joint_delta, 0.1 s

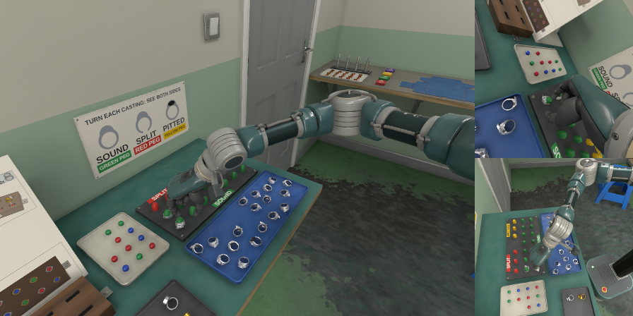R joints 80 40 -89 91 57 -54 32, 643 -95 61, 5 -10 -99, 90 45 0, 18, tips 15 24 125, 15 69 126, 7 44 73, -10 40 65, -22 39 59. Torso joints 663. Base. Camera 322 292 550, 35 -76 -55, -90 -43 1

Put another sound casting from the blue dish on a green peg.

R492567501631436434669501t500500500i500501500m500500501r500500501l501500501 T498 B500500500
